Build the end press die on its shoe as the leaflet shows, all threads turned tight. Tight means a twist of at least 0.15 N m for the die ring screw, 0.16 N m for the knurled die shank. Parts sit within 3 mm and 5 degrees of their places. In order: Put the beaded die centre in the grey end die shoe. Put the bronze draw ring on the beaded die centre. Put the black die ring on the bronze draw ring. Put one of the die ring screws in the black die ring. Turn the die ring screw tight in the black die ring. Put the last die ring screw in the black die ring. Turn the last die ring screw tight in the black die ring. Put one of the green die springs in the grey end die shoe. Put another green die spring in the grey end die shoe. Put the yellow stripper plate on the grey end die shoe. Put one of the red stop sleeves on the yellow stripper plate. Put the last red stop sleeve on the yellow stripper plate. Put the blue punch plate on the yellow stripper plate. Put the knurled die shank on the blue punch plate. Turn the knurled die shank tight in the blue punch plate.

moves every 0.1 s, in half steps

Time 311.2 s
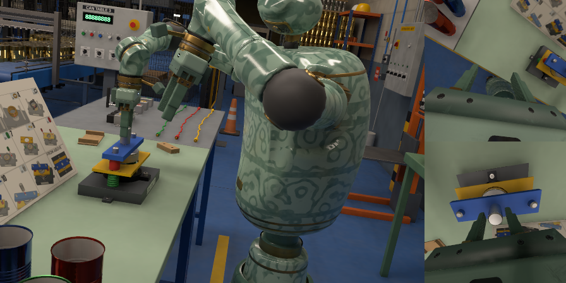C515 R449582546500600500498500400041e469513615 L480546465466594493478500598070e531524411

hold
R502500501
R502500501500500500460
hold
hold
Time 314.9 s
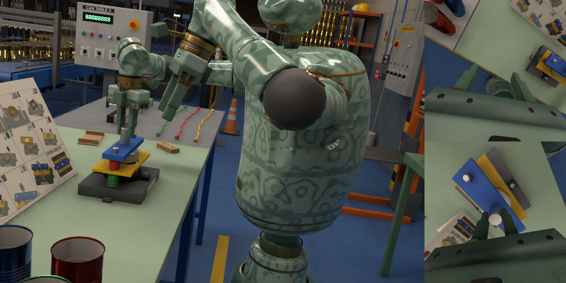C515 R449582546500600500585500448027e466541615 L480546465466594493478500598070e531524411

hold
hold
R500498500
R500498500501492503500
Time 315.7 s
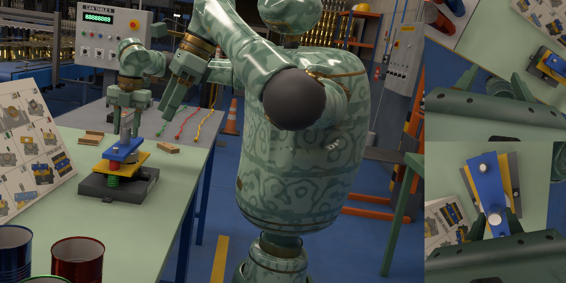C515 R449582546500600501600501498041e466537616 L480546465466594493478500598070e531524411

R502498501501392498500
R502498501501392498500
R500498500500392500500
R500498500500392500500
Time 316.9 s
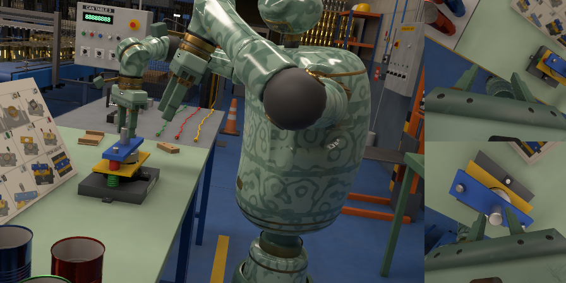C515 R449582546500600500434500575041e467522616 L480546465466594493478500598070e531523411

R502498501501392498500
R500498500502392501500
R500500500500392500500
R502498501500392500500
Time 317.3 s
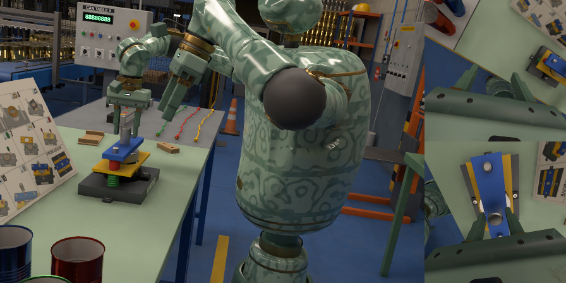C515 R449582546500600500400500494041e468518616 L480546465466594493478500598070e531523411

R502500501500392500500
R500498500500392500500
R500498500501392498500
R500498500500392500500
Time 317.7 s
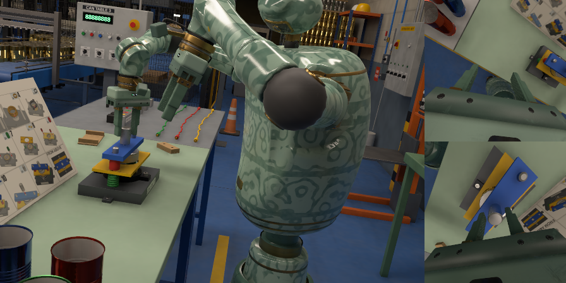C515 R449582546500600500428500430041e468515615 L480546465466594493478500598070e531523411

R502500501500392500500
R502500501502400501500
R503500499502438501500
R500498500500478500500
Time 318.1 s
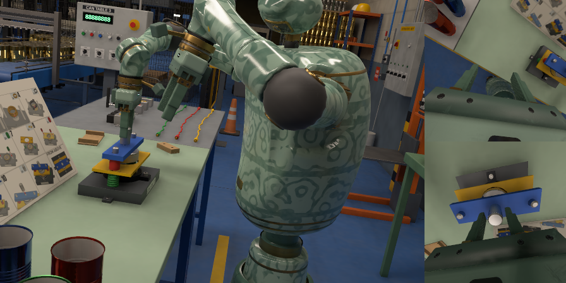C515 R449582546499600501497501400041e469513615 L480546465466594493478500598070e531523411

R500498500
R500498500500500500500
hold
hold
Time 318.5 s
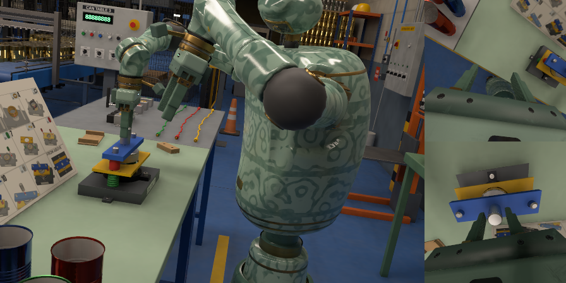C515 R449582546500600500498500400041e469513615 L480546465466594493478500598070e531523411

R502500501500500500460
hold
hold
hold
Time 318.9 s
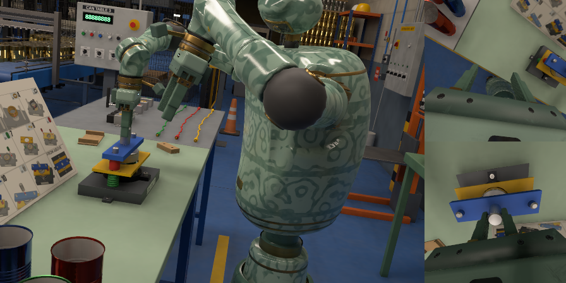C515 R449582546500600501498501400027e469513615 L480546465466594493478500598070e531523411

R502500501500508500500
R502500501500546500500e498510503
R502500501500586500500
R500500500500604500500
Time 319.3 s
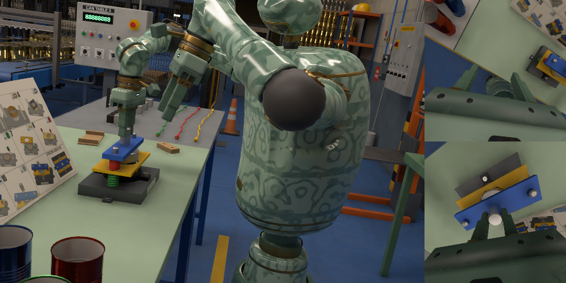C515 R449582546500600501457501410027e468515615 L480546465466594493478500598070e531524411

R500500500500608500500
R502500501499608502500
R502500501499608502500
R500500500499608502500
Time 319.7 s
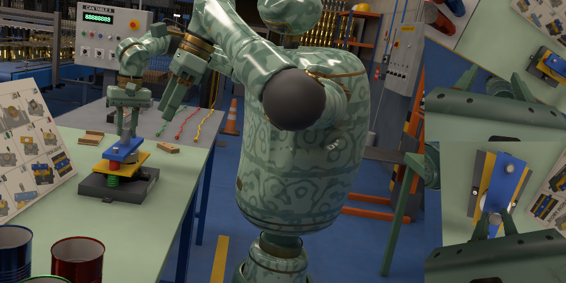C515 R449582546500600501409500459027e468517615 L480546465466594493478500598070e531524411

R500500500499608502500
R500500500499608502500
R500500500499608502500e497522505
R500500500499608502500
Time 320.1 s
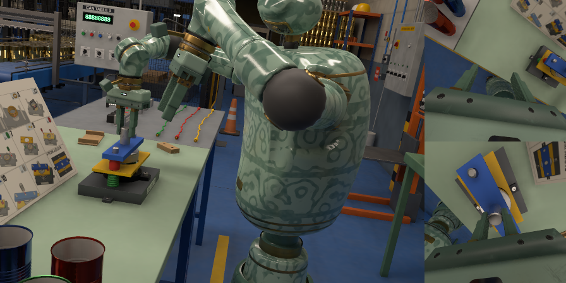C515 R449582546501600501407500537027e467521616 L480546465466594493478500598070e531524411

R500500500499608502500
R500500500499608502500
R500500500501608503500
R500500500501608503500
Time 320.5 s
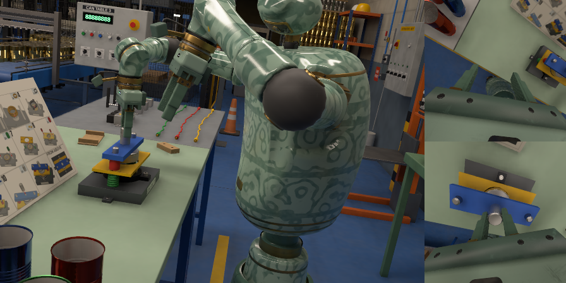C515 R449582546501600500472500596027e467525616 L480546465466594493478500598070e531524411

R500500500501608503500
R500500500501608503500
R500500500501608503500
R500500500502608501500
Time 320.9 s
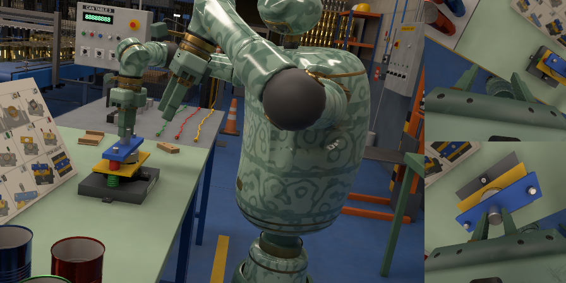C515 R449582546500600500549500587027e466529617 L480546465466594493478500598070e531524411

R500500500500610500500
R500500500502608501500e499530497
R500500500500608500500
R500500500499608502500
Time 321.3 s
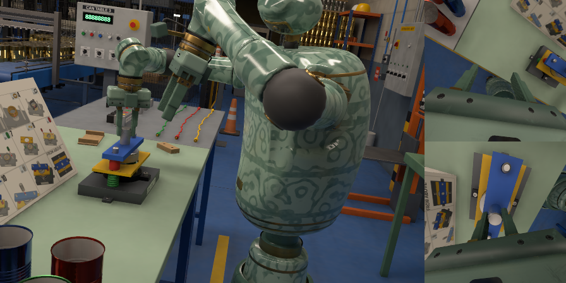C515 R449582546500600500597500524027e466535616 L480546465466594493478500598070e531523411

R500500500499608502500
R500500500499608502500
R500500500499600502500
R500500500499564502500
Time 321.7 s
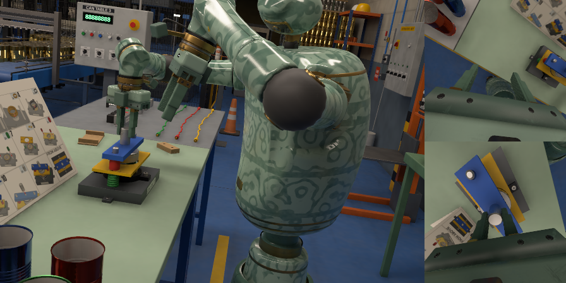C515 R449582546500600500588500452027e466540615 L480546465466594493478500598070e531524411

hold
hold
hold
R500500500499500502514
hold
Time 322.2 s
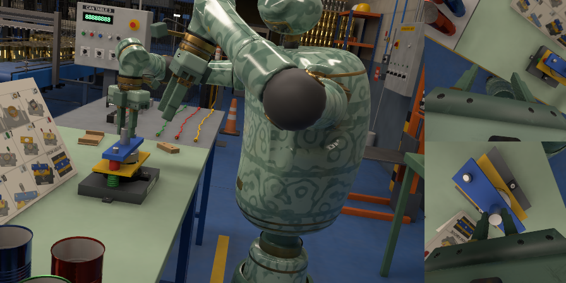C515 R449582546500600500586500448038e466541615 L480546465466594493478500598070e531524411

hold
hold
R502498501500476500500
R502498501502434501500
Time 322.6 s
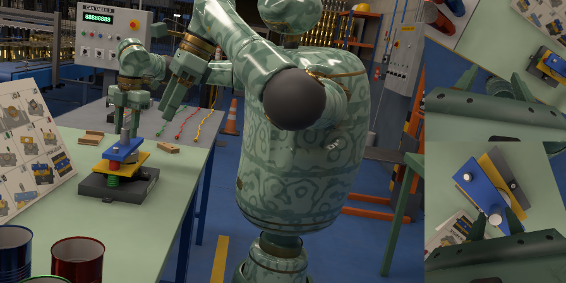C515 R449582546500600500589500454041e466540615 L480546465466594493478500598070e531524411

R500498500502404501500
R500500500501392498500
R500500500501392498500
R502498501500392500500
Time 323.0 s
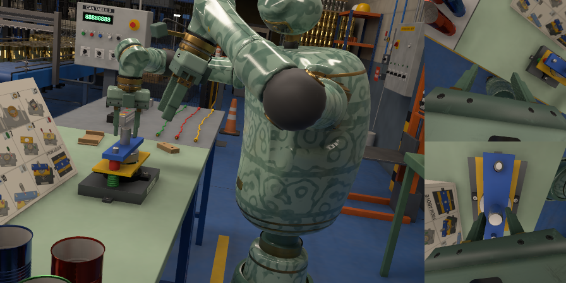C515 R449582546500600501596500528041e466534616 L480546465466594493478500598070e531524411

R502498501500392500500
R502498501500392500500
R500498500500392500500
R500498500500392500500
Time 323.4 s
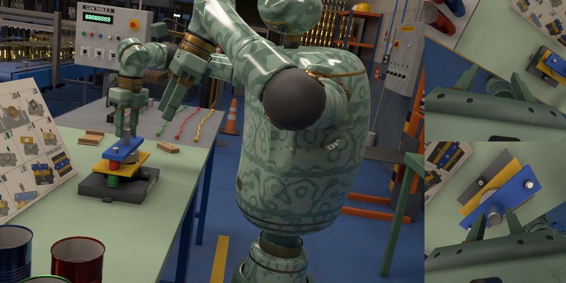C515 R449582546500600501546500589041e466529616 L480546465466594493478500598070e531524411

R500498500500392500500
R502500501500392500500
R502500501500392500500
R500498500500392500500
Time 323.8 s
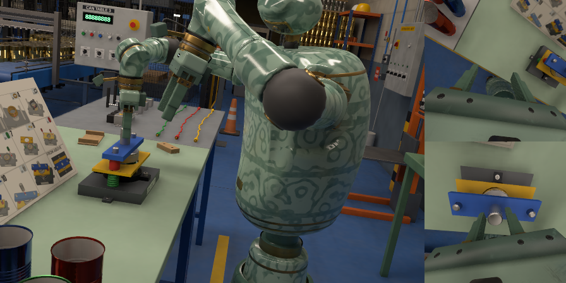C515 R449582546500600500468500595041e467524617 L480546465466594493478500598070e531524411

R500498500501392498500
R502498501500392500500
R502498501500392500500
R502498501500392500500
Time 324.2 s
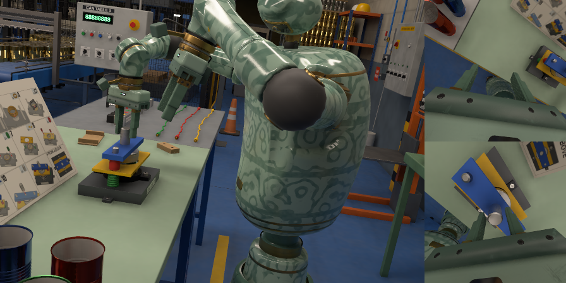C515 R449582546500600500414500552041e467520616 L480546465466594493478500598070e531524411

R500500500500392500500
R500500500500392500500
R502500501500392500500
R502498501500392500500
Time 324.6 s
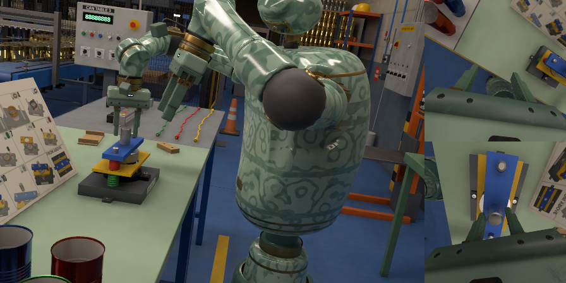C515 R449582546500600500403500474041e468517616 L480546465466594493478500598070e531524411

R502498501502392501500
R500498500502392501500e500496496
R501498498501392498500
R500500500501392498500
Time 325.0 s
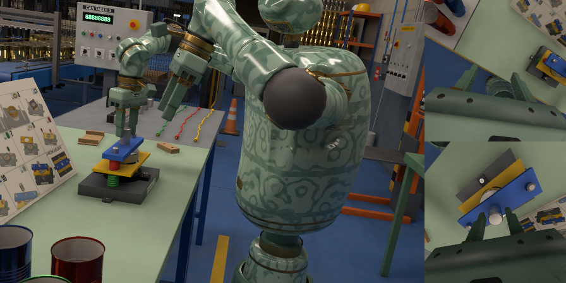C515 R449582546500600501461500408041e468515615 L480546465466594493478500598070e531523411

R502500501500416500500
R502498501500460500500
R502500501500490500500
R500500500
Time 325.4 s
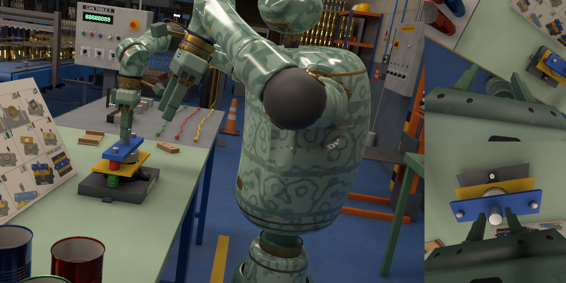C515 R449582546500600501498501400041e469514615 L480546465466594493478500598070e531523411

hold
R502498501500500500460
hold
hold
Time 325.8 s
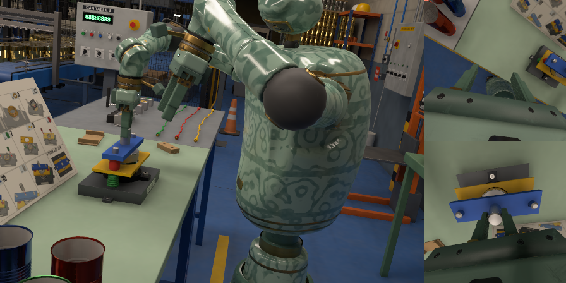C515 R449582546500600500498500400027e469514615 L480546465466594493478500598070e531523411

hold
R500500500500524500500
R500500500500568500500
R500500500500598500500
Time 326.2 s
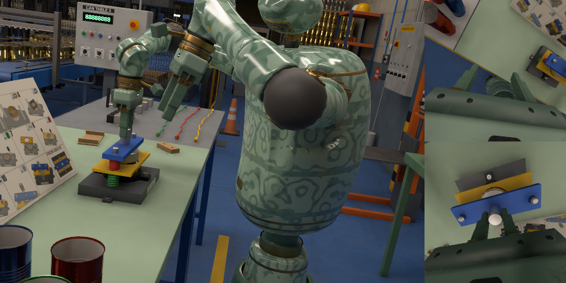C515 R449582546500600501476501403027e468515615 L480546465466594493478500598070e531523411

R500500500500606500500
R500500500499608502500
R500500500499608502500
R500500500499608502500
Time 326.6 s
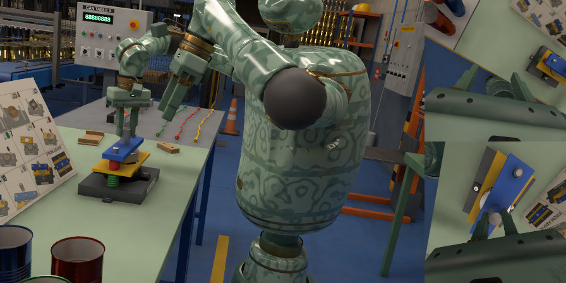C515 R449582546500600501413501450027e468517615 L480546465466594493478500598070e531523411

R500500500499608502500
R500500500499608502500
R500500500499608502500
R500500500499608502500
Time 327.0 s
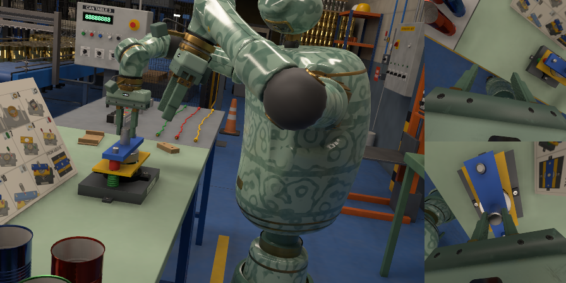C515 R449582546500600501402500518027e467520616 L480546465466594493478500598070e531523411

R500500500499608502500
R500500500501608503500
R500500500501608503500
R500500500501610503500
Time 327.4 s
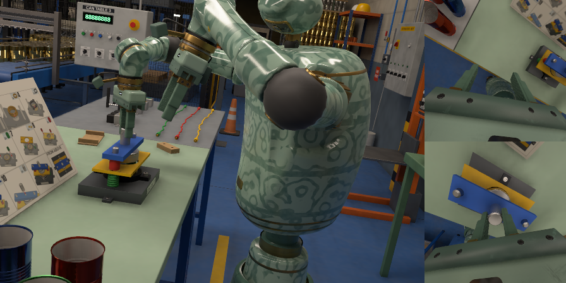C515 R449582546500600500453500588027e467524616 L480546465466594493478500598070e531523411

R500500500501608503500
R500500500501608503500
R500500500502608501500
R500500500500608500500
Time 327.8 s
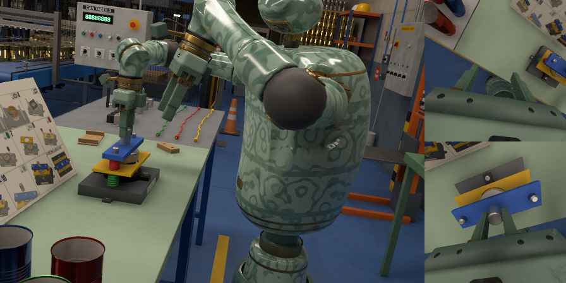C515 R449582546500600500531500595027e467528617 L480546465466594493478500598070e531523411

R500500500501608503500
R500500500502608501500e498528496
R500500500500608500500
R500500500499608502500
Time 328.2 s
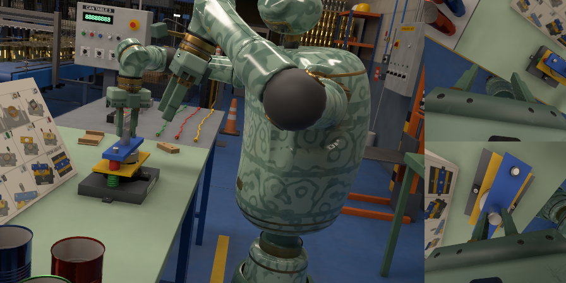C515 R449582546500600500590500543027e466534616 L480546465466594493478500598070e531524411

R500500500499608502500
R500500500500610500500
R500500500500610500500
R500500500499584502500
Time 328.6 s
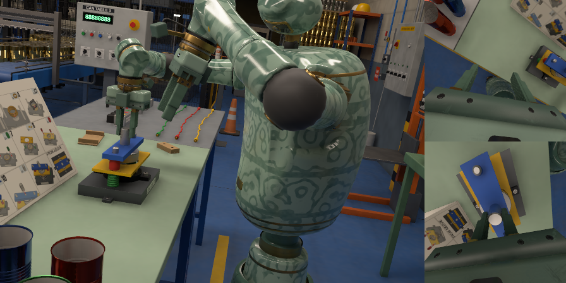C515 R449582546500600500593500464027e466539616 L480546465466594493478500598070e531524411

R500500500499540502500
hold
hold
R500500500502500501514
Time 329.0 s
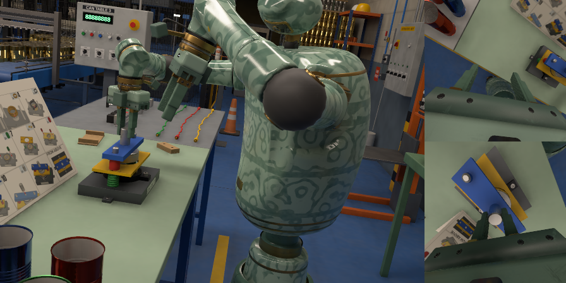C515 R449582546500600500586500448027e466540615 L480546465466594493478500598070e531524411

hold
hold
hold
hold
hold
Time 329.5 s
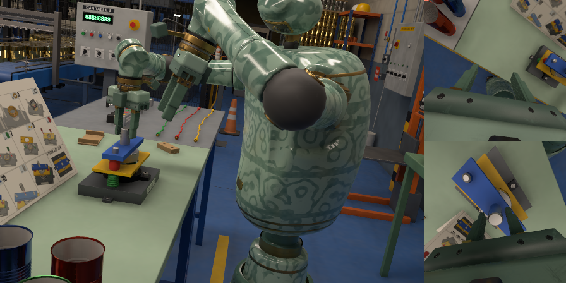C515 R449583546500600501586500448041e466540615 L480546465466594493478500598070e531524411

R501498498499492502500
R501498498500456500500
R502498501500416500500
R502500501500396500500
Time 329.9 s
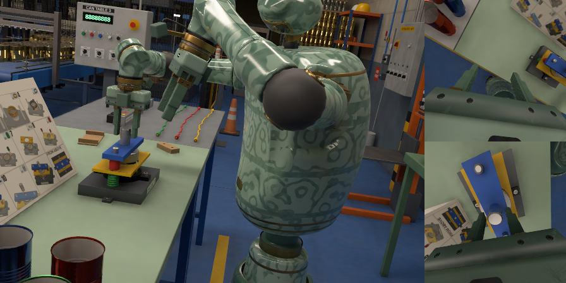C515 R449583546500600500598500478041e466538615 L480546465466594493478500598070e531524411

R502500501500392500500
R500498500500392500500
R500498500500392500500
R501498503500392500500
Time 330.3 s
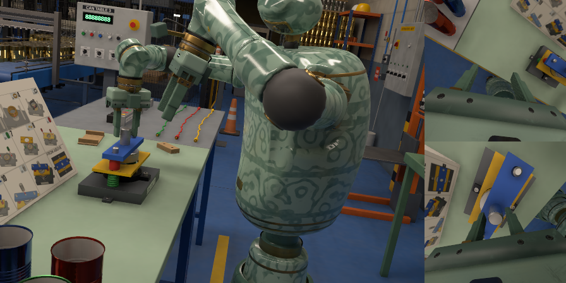C515 R449583546500600500578500563041e466532616 L480546465466594493478500598070e531524411

R502498501500392500500
R502498501502392501500
R500498500502392501500
R500500500501392498500
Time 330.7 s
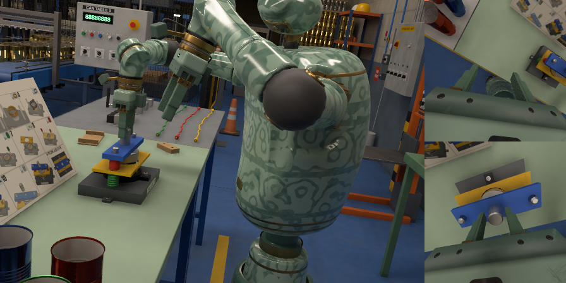C515 R449582546500600501508499600041e467527616 L480546465466594493478500598070e531524411

R502500501501392498500
R502498501500392500500
R502498501500392500500
R500498500500392500500e502490501
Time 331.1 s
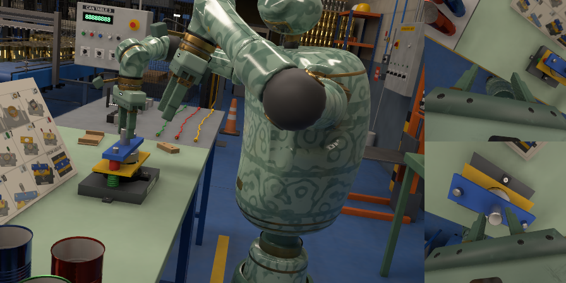C515 R449583546500600501434499575041e467522616 L480546465466594493478500598070e531524411

R500500500500392500500
R500500500500392500500
R502498501500392500500
R502498501500392500500
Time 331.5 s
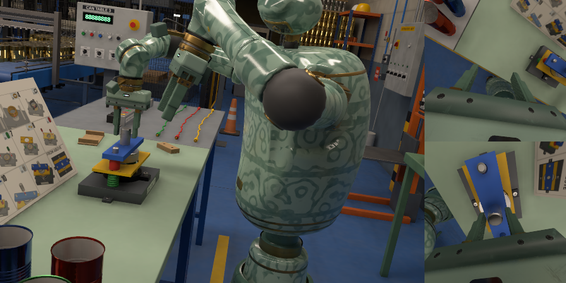C515 R449583546500600500401499514041e467520616 L480546465466594493478500598070e531523411

R502498501501392498500
R502500501501392498500
R501498498500392500500
R503498499500392500500
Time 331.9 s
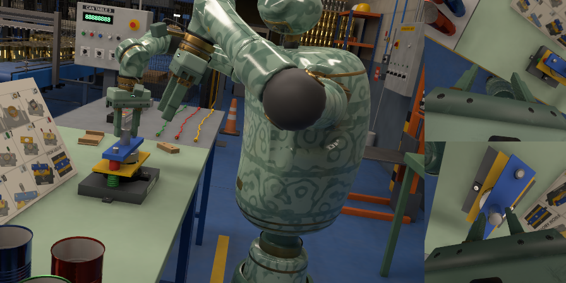C515 R449583546500600500428500431041e468516615 L480546465466594493478500598070e531524411

R502498501500392500500
R500500500500392500500
R500500500500398500500
R502500501500436500500
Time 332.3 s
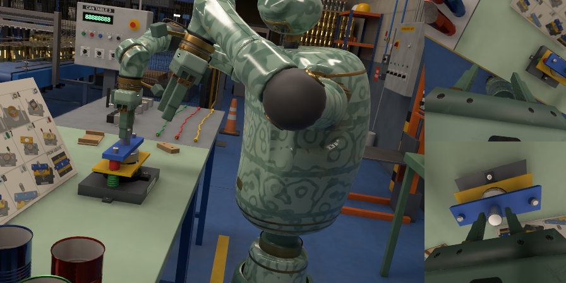C515 R449583546500600500494500400041e469514615 L480546465466594493478500598070e531524411

R502498501
hold
R500498500502500501500
hold
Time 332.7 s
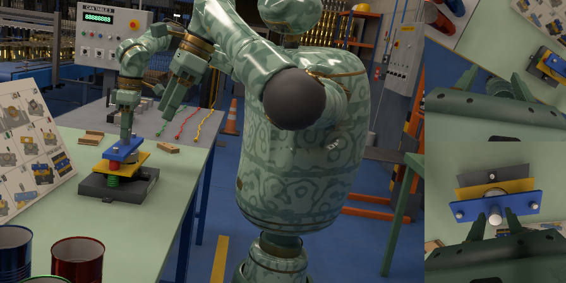C515 R449583546500600501498501400041e469513615 L480546465466594493478500598070e531523411

R500500500500500500500
R500500500500500500460
hold
R502498501
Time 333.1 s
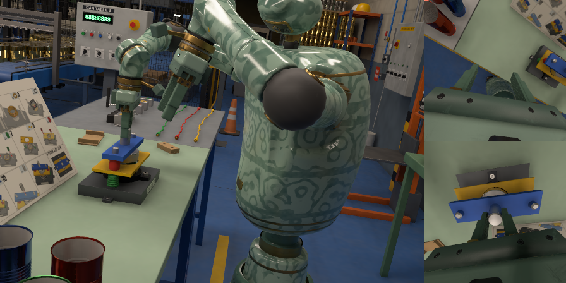C515 R449583546500600501498501400027e469513615 L480546465466594493478500598070e531523411

hold
R502498501500508500500
R502498501500546500500
R502498501500588500500
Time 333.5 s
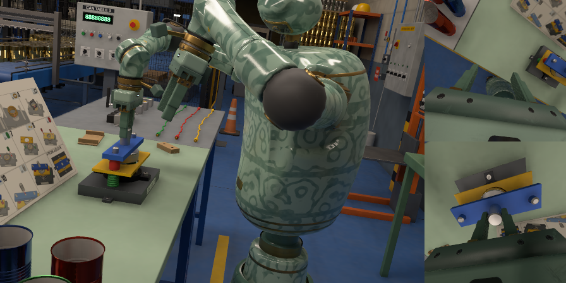C515 R449583546500600501476501403027e469514615 L480546465466594493478500598070e531523411

R502498501498608499500
R502498501499612502500
R502498501499612502500
R500498500497612501500
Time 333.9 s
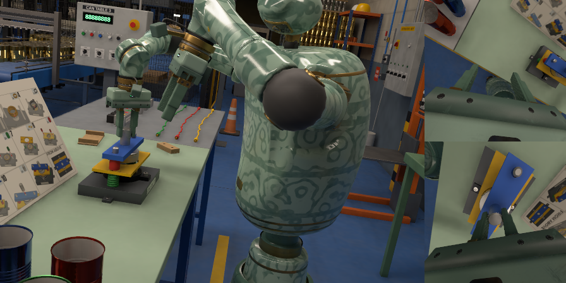C515 R449583546500600501412501453027e468516615 L480546465466594493478500598070e531523411

R500498500499612502500
R500498500499612502500
R500498500499612502500e497522505
R500498500499612502500
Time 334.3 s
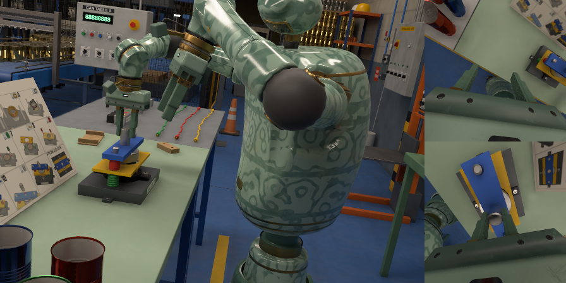C515 R449583546501600501403501524027e467520616 L480546465466594493478500598070e531523411

R500498500499612502500
R500498500501612503500
R500498500501612503500
R500498500501612503500
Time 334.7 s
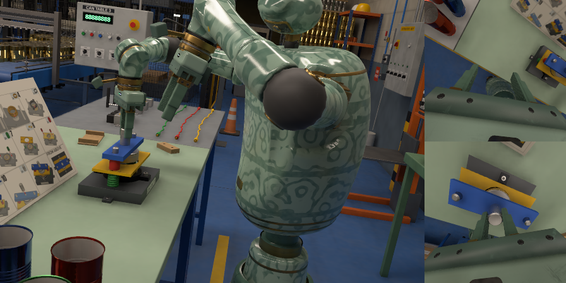C515 R449583546501600500462500592027e467524616 L480546465466594493478500598070e531523411

R500498500501612503500
R500498500501610503500
R500498500501610503500
R500498500501612503500
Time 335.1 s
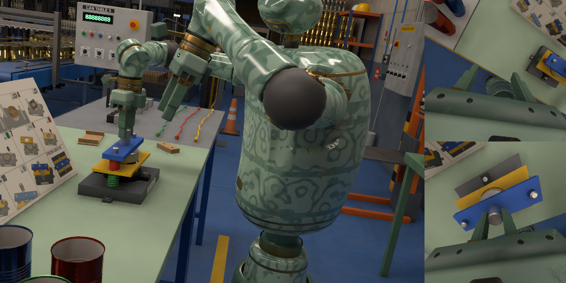C515 R449583546500600500542500591027e467528617 L480546465466594493478500598070e531523411

R500498500502612501500
R500498500502612501500
R500498500501612503500
R500498500500614500500
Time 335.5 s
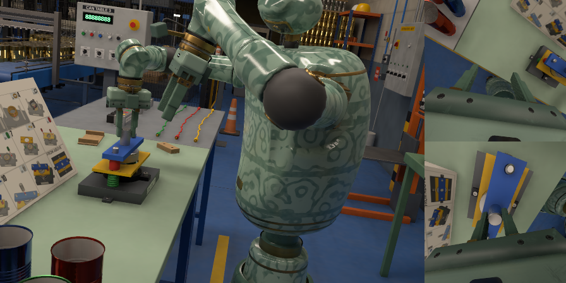C515 R449583546500600501595500531027e466533616 L480546465466594493478500598070e531523411

R501498498499614502500e499532497
R501498498499614502500
R500500500499614502500
R500500500499608502500
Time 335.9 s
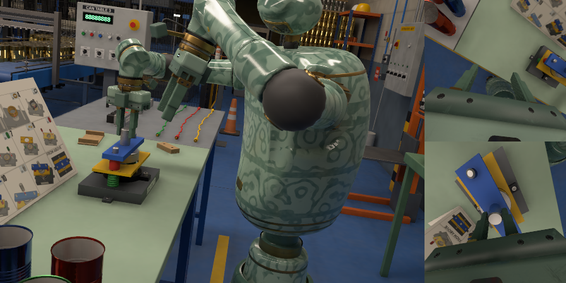C515 R449583546500600501588500452028e466539615 L480546465466594493478500598070e531524411

R499500502499570502500
hold
R500500500500508500500
hold
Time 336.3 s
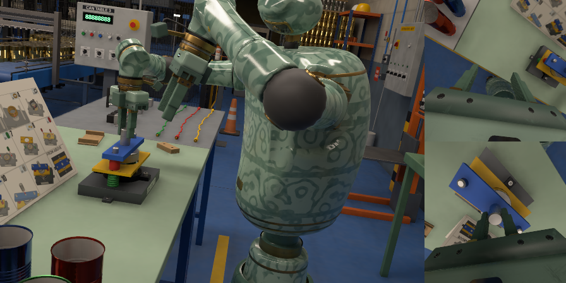C515 R449583546500600500576500435027e466541615 L480546465466594493478500598070e531524411

hold
R500500500500502500514
hold
hold
